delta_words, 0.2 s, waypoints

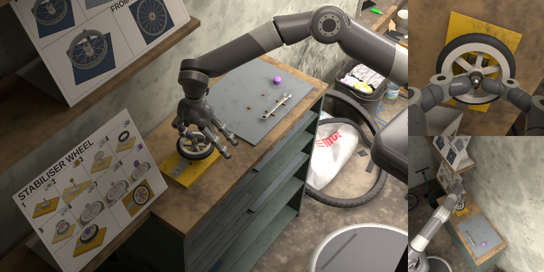R -28 1334 1243, 0 100 0, 91 0 -42, 12, tips 0 -19 158, 30 124 157, 0 17 161, -30 125 156. Camera 1424, 0 73 69, 100 0 0

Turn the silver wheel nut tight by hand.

R near 1 tipaway 0 close 1t500501500i500500500m500500500r500500500
